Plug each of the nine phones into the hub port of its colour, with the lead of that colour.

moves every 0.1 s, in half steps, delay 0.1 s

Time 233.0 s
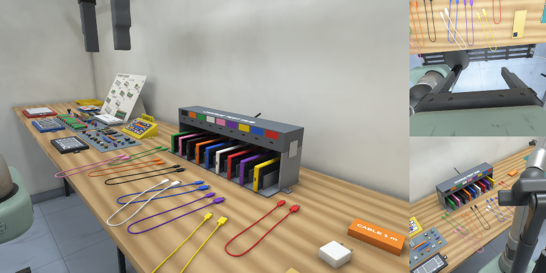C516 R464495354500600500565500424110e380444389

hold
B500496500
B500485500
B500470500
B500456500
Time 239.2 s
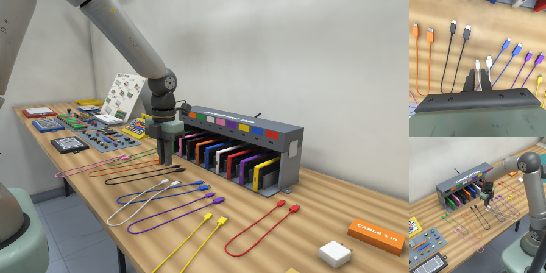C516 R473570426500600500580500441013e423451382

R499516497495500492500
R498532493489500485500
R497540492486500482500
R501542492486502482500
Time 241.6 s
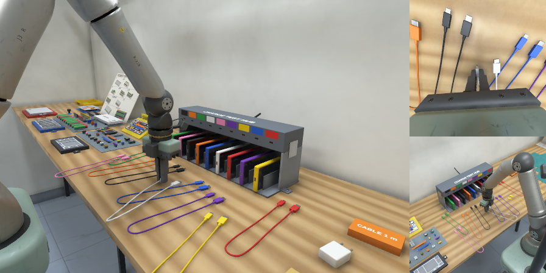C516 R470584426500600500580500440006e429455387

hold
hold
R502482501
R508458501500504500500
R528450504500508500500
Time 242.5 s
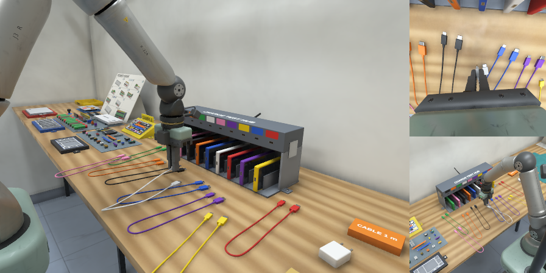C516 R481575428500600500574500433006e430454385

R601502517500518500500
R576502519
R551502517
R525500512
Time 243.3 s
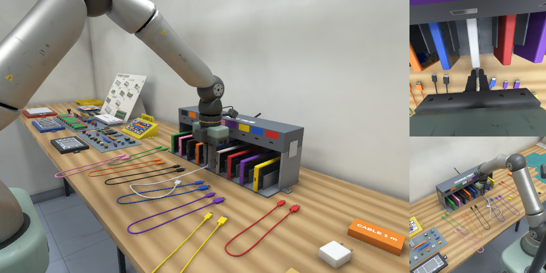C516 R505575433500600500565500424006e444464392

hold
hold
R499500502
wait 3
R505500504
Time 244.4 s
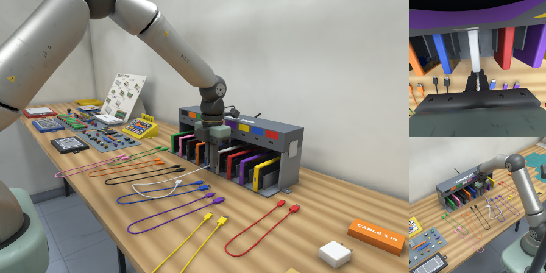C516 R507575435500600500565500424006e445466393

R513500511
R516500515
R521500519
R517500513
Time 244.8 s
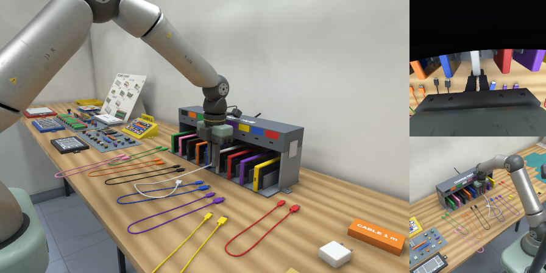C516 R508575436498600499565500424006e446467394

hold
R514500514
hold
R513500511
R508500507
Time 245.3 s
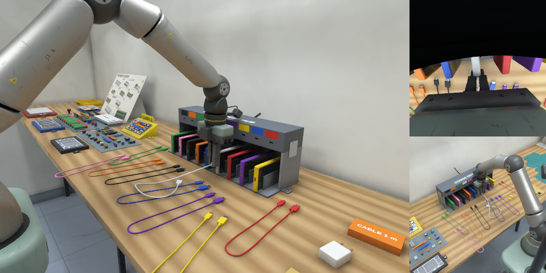C516 R508575436498600498565500424006e447468394

R501500503504500495514
R499500502
hold
hold
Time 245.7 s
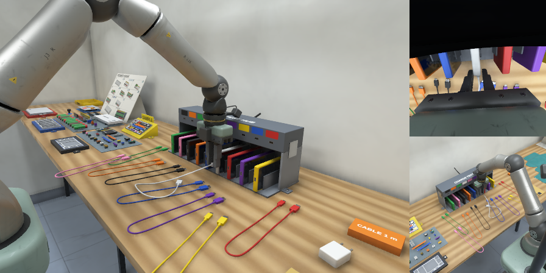C516 R508575436500600500565500424020e446467393

R500500500500500500500
hold
hold
R496482494
R493466485
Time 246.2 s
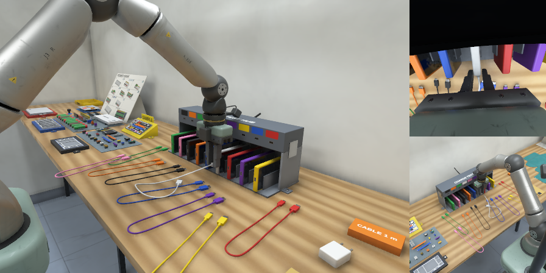C516 R508575436500600500565500424020e446467393

R492472465500498500500
R494490444500494500493
R495498423500490500500
R496498411500484500500
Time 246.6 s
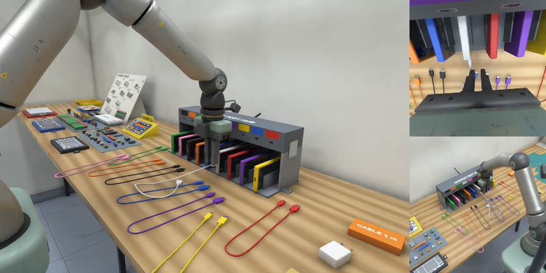C516 R507570427500600500568500426013e442462388

R496500404499482502500
R494500404500482500500
R493502405500482500500
R493500405498482499500
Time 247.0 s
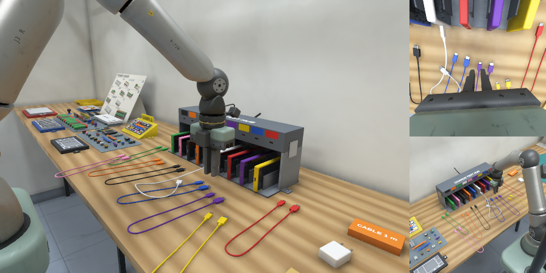C516 R506570406500600501577500436013e440457378

R495500406497482501500
R495500412500482500500
R497502430500486500500
R495500451500490500500
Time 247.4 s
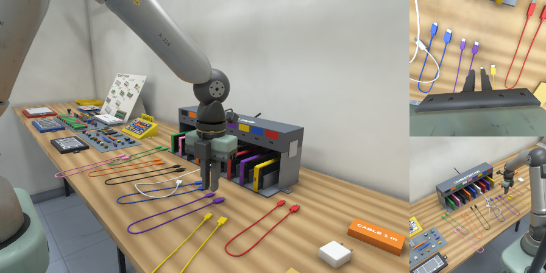C516 R505570386500600500585500447013e438454369

R499500476
hold
hold
hold
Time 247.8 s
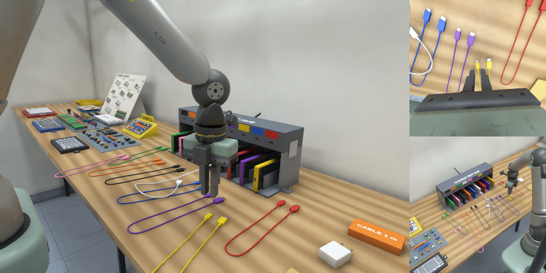C516 R504570382500600501586500450013e437453366

R499516497494500493500
R498532493491500486500
R498540493488498480500
R501542492489498479500
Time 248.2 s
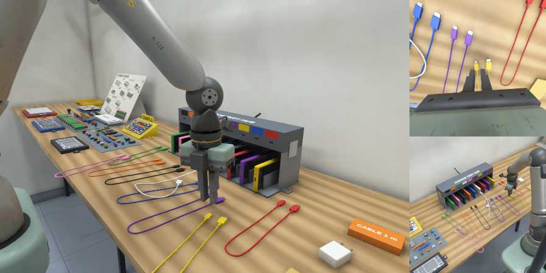C516 R504576380509599495586489451013e437453369

R501536498491498486500
R501526498496500494500
R501520498499500497500
R500516500
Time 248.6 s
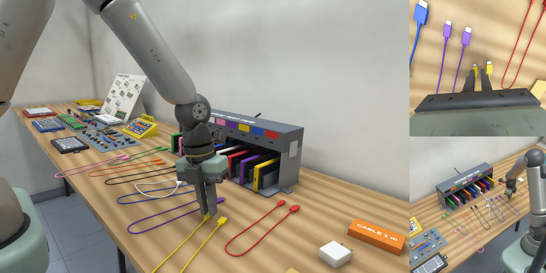C516 R505582380516598491585481452013e438455373

R497510503
R494508504
R494510504
R493510506
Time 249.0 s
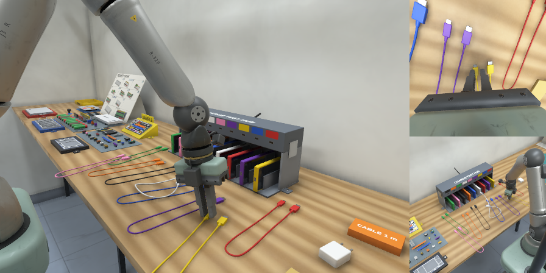C516 R504582380517598491585481452012e438455373

R492510505505500510500
R492512505510500519500
R497510501513500522500
R497504501513500522500
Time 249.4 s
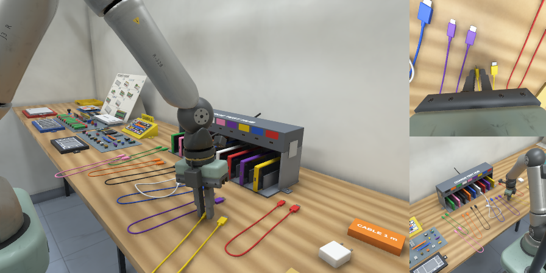C516 R503584381506600496587493451013e442456369

R497498503509500514500
R497498501502500505487
R497498501500500500500
R497498503
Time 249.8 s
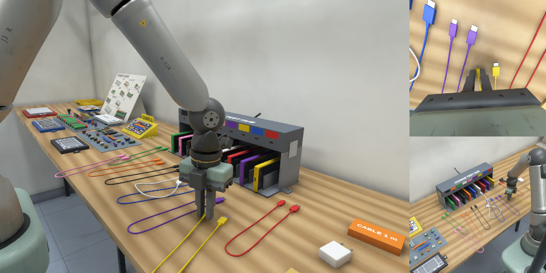C516 R502584381500600500587500451013e444457367

hold
R497500501
R498506499
R498512499
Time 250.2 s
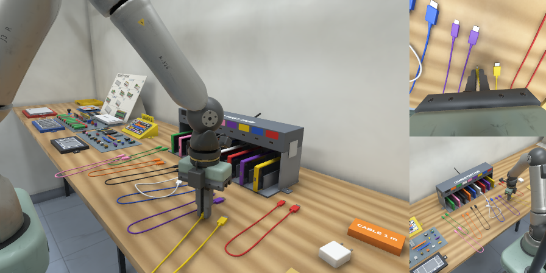C516 R501583382500600500587500451006e444457367

hold
hold
R499488502500502500500
R503466503500504500500
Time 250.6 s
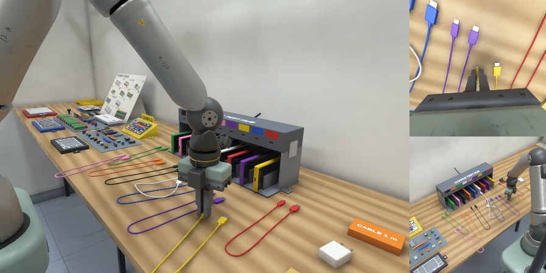C516 R501583382500600500587500451006e444457367

R514454509500510500500
R526458521500516500500
R542474535500520500500
R557490547500522500500
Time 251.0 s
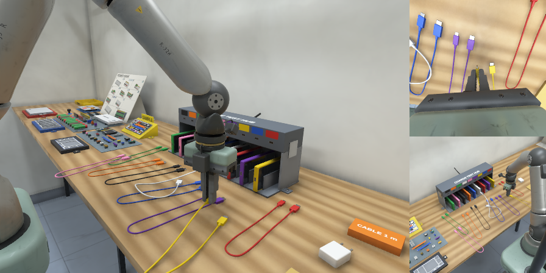C516 R506575385500600500582500443006e440455367

R568498556500526500500
R572500558500526500500
R568500556500522500500
R564502552501518498500
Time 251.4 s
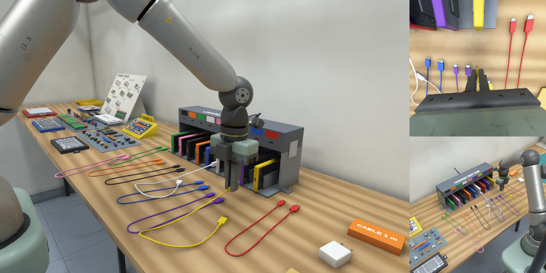C516 R520574397499600499570500429006e449462374

R551502541501510498500
R532502527
R517500513
R505500504
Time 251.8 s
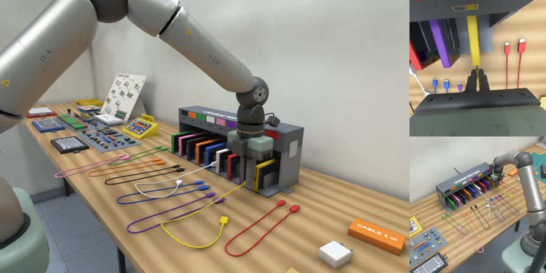C516 R530574405500600500565500424006e456469380

hold
hold
R505500504
R510500506
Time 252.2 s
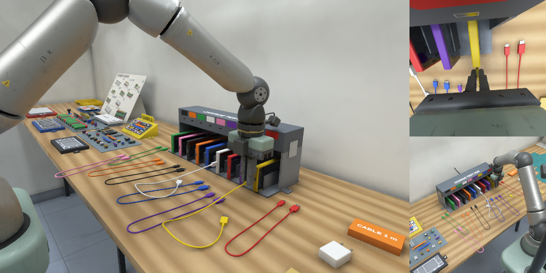C516 R530574405500600500565500424006e456469380

R512500509
R510500508
R510500508
R513500511
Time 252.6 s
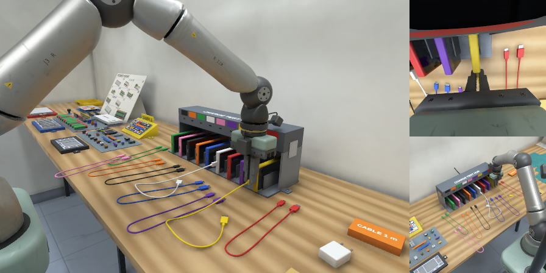C516 R532574407500600500565500424006e458471381

R515500512
R516500515
hold
hold
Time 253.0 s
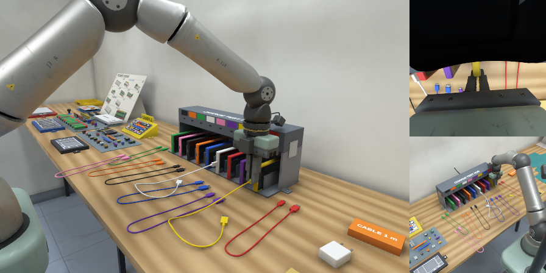C516 R533574408498600499565500424006e459473382

R506500507
R501500503503500497514
R500500500
R499500497501500498500
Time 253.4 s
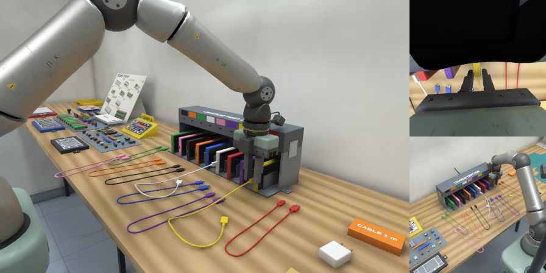C516 R533574408499600500565500424020e459472382

hold
hold
hold
R491484496
R479470494500502500500
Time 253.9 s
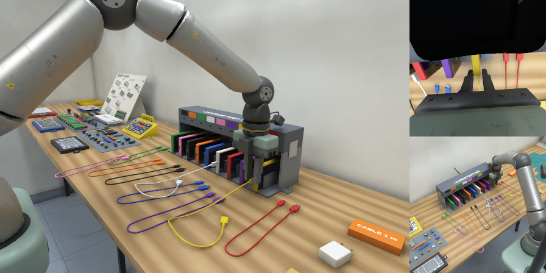C516 R533574408500600500565500424020e459472381

R455474494500504500500
R432490498500506500493
R415498499500508500500
R408502499500510500500
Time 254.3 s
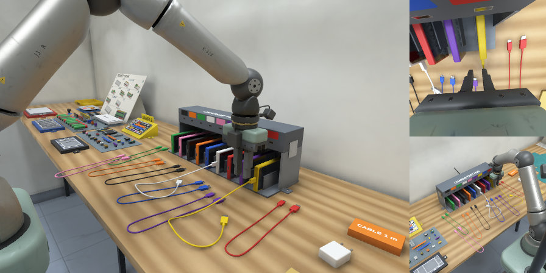C516 R524570407500600500563500423018e451465380

R421502500500508500500
R444500500499506502500
R472500500
hold
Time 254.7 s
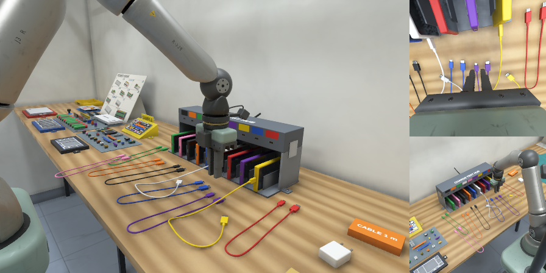C516 R507570407500600500558500419013e440457378

hold
hold
hold
R497516497493498495500
R495532492485498488500
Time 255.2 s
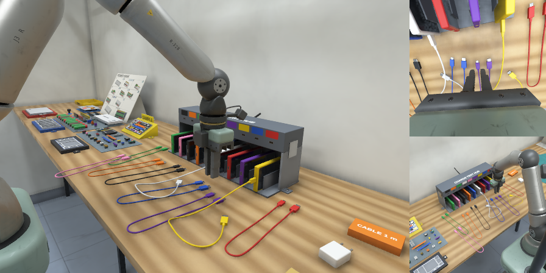C516 R506570407500600500558500419013e440457378

R495540492482498487500
R498542493482498487500
R501536496486498491500
R501528498493498495500
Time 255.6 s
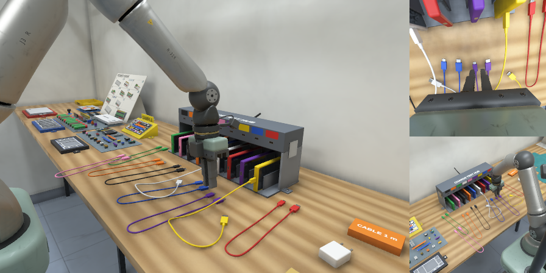C516 R506578405509599488559485421013e439459385

R501520498
R500516500
R497508503
R496510505
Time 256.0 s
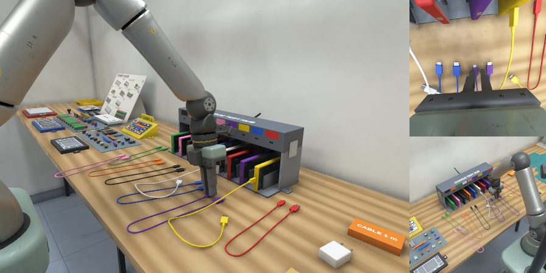C516 R506582405511598485559481422013e441461388

R496510505
R495510507
R495510509509500505500
R493512508517500513500
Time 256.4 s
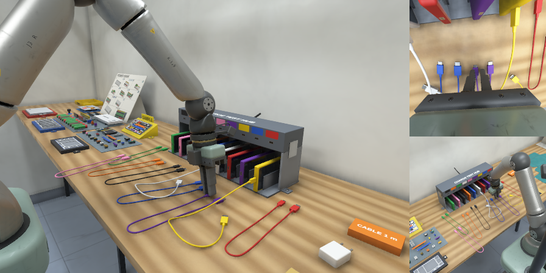C516 R505582405512598485559481421012e440461388

R497512503520500516500
R499506502520500516500
R499498504514500509500
R499496504506500502487
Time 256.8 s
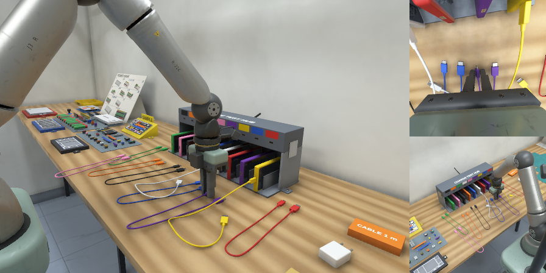C516 R504584407500600499560499420013e446461381

hold
R497498503
hold
R497500501
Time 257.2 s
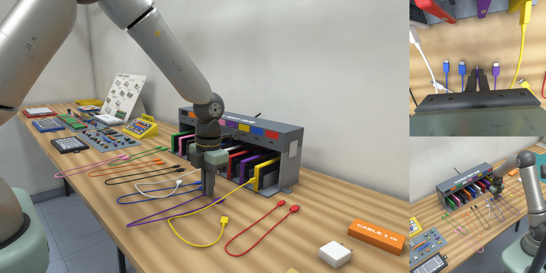C516 R504584407500600500560500420006e445461380

R499506502
R499510502
hold
R499510502
